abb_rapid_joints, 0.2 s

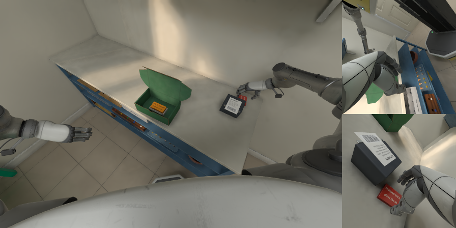R joints 40 74 -58 64 129 -48 -86, 609 -600 856, 15 -9 -99, 54 84 0, 76, tips 11 5 134, 25 97 135, 7 97 135, -12 97 132. L joints 61 105 -88 133 140 -31 -122, 404 356 977, 46 -18 -87, 36 93 0, 35, tips 14 -25 134, 25 -76 135, 6 -77 135, -11 -77 132. Torso joints 792. Base. Head -8 56. Camera 124 -10 1479, 55 -8 -83, -14 -99 0
T_ROB_R: MoveAbsJ [39.8,74.3,-57.5,64.3,129.0,-48.2,-85.7], vmax, fine, tool0;
T_ROB_R: g_MoveTo 76.0;
T_ROB_R: Set_thumb [11.1,5.1,134.0];
T_ROB_R: Set_index [24.9,97.1,135.3];
T_ROB_R: Set_middle [6.9,97.4,135.2];
T_ROB_R: Set_ring [-11.7,97.2,131.5];
T_ROB_L: MoveAbsJ [60.8,105.4,-88.4,132.6,139.7,-30.6,-122.5], vmax, fine, tool0;
T_ROB_L: g_MoveTo 34.8;
T_ROB_L: Set_thumb [14.4,-25.3,134.5];
T_ROB_L: Set_index [24.7,-76.1,135.1];
T_ROB_L: Set_middle [6.5,-76.6,135.2];
T_ROB_L: Set_ring [-11.2,-76.5,131.6];
Set_torso [792.3];
Set_base [0.0,0.0,0.0];
Set_head [-8.0,56.1];

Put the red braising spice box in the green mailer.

T_ROB_R: MoveAbsJ [39.8,72.1,-58.4,61.3,129.7,-47.7,-88.1], vmax, fine, tool0;
T_ROB_R: g_MoveTo 75.8;
T_ROB_R: Set_thumb [11.2,4.9,134.0];
T_ROB_R: Set_index [24.9,97.3,135.3];
T_ROB_R: Set_middle [6.9,97.6,135.2];
T_ROB_R: Set_ring [-11.6,97.3,131.5];
T_ROB_L: MoveAbsJ [60.9,105.7,-88.3,132.7,139.8,-30.7,-122.4], vmax, fine, tool0;
T_ROB_L: g_MoveTo 34.7;
T_ROB_L: Set_thumb [14.5,-25.4,134.5];
T_ROB_L: Set_index [24.7,-76.2,135.1];
T_ROB_L: Set_middle [6.5,-76.2,135.5];
Set_torso [790.8];
Set_base [0.1,0.2,0.0];
Set_head [-8.0,55.9];
